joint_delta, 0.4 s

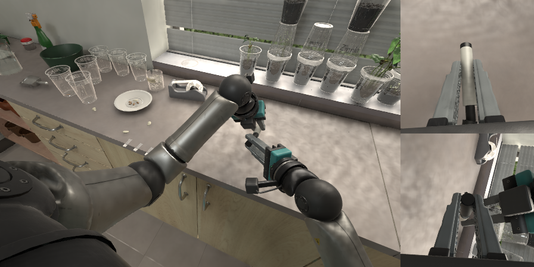R joints 17 13 -41 107 -153 40 -93, 454 119 895, 61 72 -34, 24 24 94, 17. L joints 31 16 -17 97 24 -85 -139, 546 125 877, 57 -20 -80, 22 -90 37, 16. Torso joints 229. Camera 79 44 1282, 60 38 -70, 53 -85 0

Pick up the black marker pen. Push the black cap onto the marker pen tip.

R539534487484588490478484 L501499500500500498502484
